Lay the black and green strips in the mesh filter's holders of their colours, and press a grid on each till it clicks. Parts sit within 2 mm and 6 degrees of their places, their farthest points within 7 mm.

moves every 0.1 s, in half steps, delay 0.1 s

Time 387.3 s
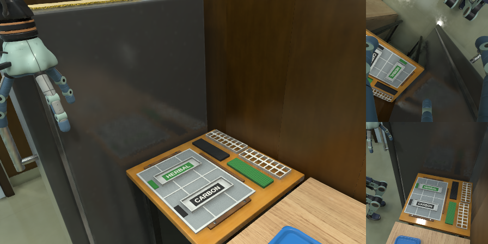C527 R424557369499600500427499568142t500418647i571541647m429541647e340498347

hold
B500499500
B500496500
B501492500
B501487500
B501483500
B502479500
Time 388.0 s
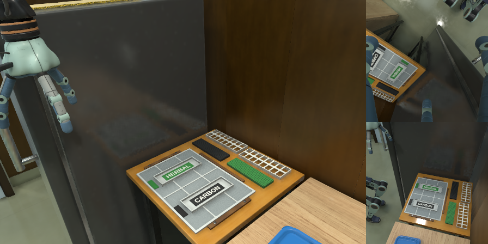C527 R427557366499600500427499568142t500418647i571541647m429541647e344498344

B502476500
B502473500
B503471500
B503468500
B503466500
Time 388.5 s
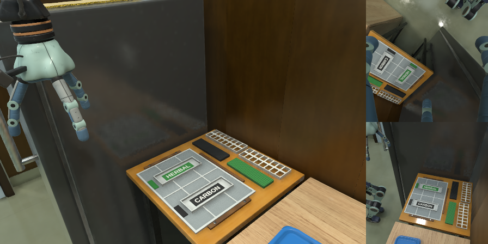C527 R439557357499600500427499568142t500418647i571541647m429541647e357498334

B503464500
B503463500
B503463500
B503463500
B503463500
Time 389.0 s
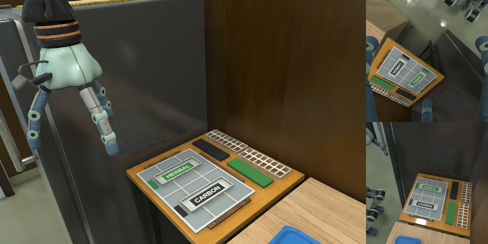C527 R455557345499600500427499568142t500418647i571541647m429541647e373498322

B503464500
B503465500
B503467500
B503469500
B502472500
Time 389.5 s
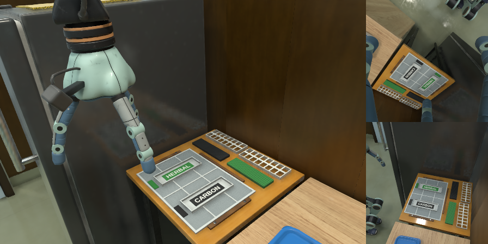C527 R470557333499600500427499568142t500418647i571541647m429541647e388498310

B502474500
B502478500
B502482500
B501485500
B501489500
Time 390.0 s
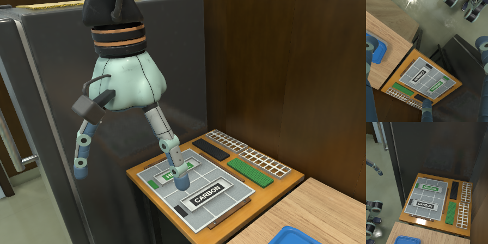C527 R480557325499600500427499568142t500418647i571541647m429541647e397498303

B500493500
B501497500
B507499500
B519497500
B532494500
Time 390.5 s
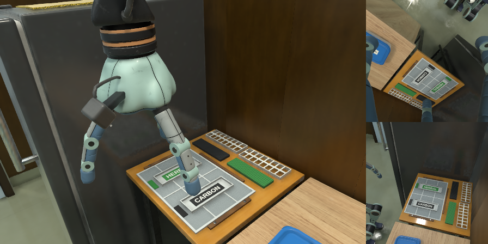C527 R483557324499600500427499568142t500418647i571541647m429541647e401498304

B544492500
B552491500
B557490500
B560489500
B559489500
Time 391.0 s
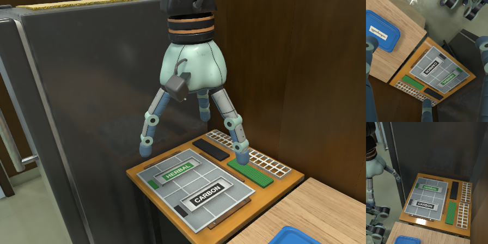C527 R505557341499600500427499568142t500418647i571541647m429541647e424498321

B554490500
B546491500
B535494500
B523496500
B510498500
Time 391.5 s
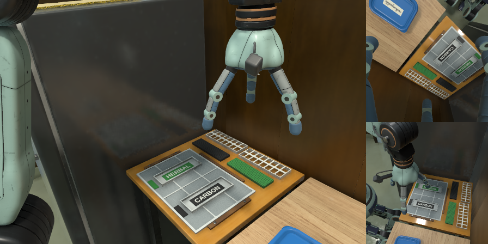C527 R527557357499600500427499568142t500418647i571541647m429541647e443498335

hold
hold
hold
hold
hold
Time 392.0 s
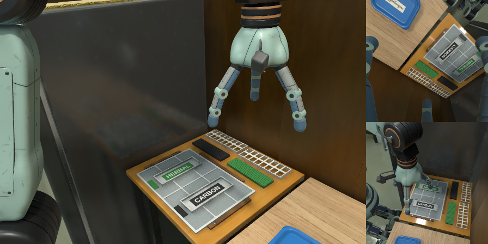C527 R527557357499600500427499568142t500418647i571541647m429541647e443498335

hold
R499506511500506500500t500503500i497498500m503498500
R495514527500514500500t500512500i490494500m510494500
R492528547500524500500i490494500m510494500
R489538567500536500500t500510499i491495499m509495499
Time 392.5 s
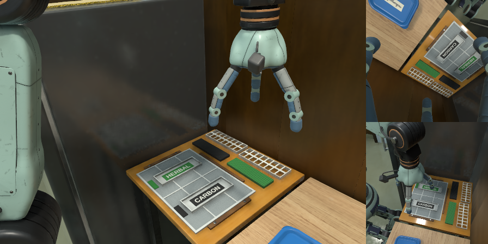C527 R526559361499600500432500574131t500426647i564537647m436537647e444498336

R486546582502544499500t500506500i491495500m509495500
R485550588502546499500t500505500i490495500m510495500
R484552589503548500500t500505500i490494500m510494500
R485552591503548500500t500507500i490494500m510494500
R485552591503548500500t500508500i490494500m510494500
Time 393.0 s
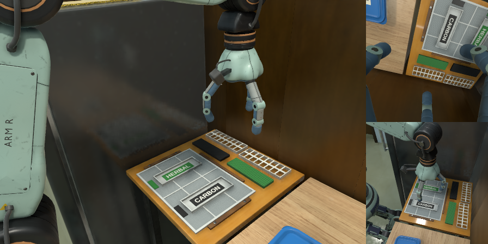C527 R523573384499600500469500595101t500437647i549528647m451528647e450500341

R485552591502548499500t500508500i490494500m510494500
R484550589502548499500t500508500i496498500m504498500
R484550589503548500500t500509500i496498500m504498500
R485552591503550500500t500509500
R485552591503550500500t500502500i494496499m506496499
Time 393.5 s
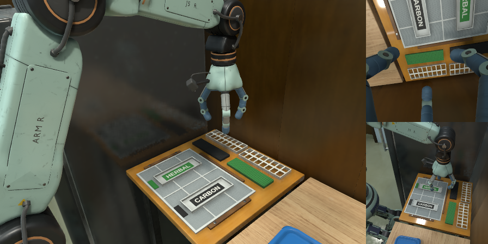C527 R518587409500600500514500599077t500450647i539523647m461523647e457506353

R485552591503550500500t500513498i480488495m520488495
R486552590501548502500t500505499i495497499m505497499
R486552590501548502500t500501500i506504501m494504501
R485552591502548499500
R484554589502548499500i507504501m493504501
